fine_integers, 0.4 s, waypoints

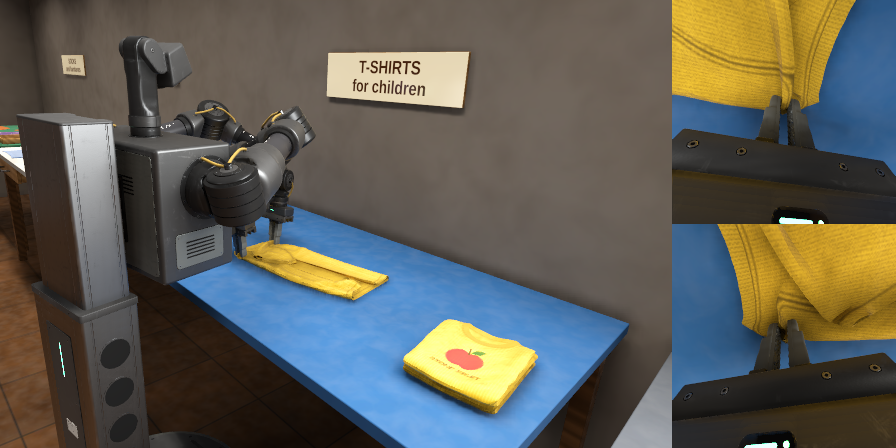R 404 103 17, 13 0 -99, 1 -100 0, 11. L 554 105 17, -12 -1 -99, -1 100 -1, 11. Base. Camera -512 -923 544, 77 56 -30, 60 -80 5
40413,10283,1683,-31336,-164,-1999,1059,55441,10459,1697,198,-30188,94,1072,0,0,0

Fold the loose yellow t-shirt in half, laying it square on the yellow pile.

40492,9843,1283,-31343,-145,-1895,667,55401,10179,1297,171,-30223,-6,671,-1,0,-3
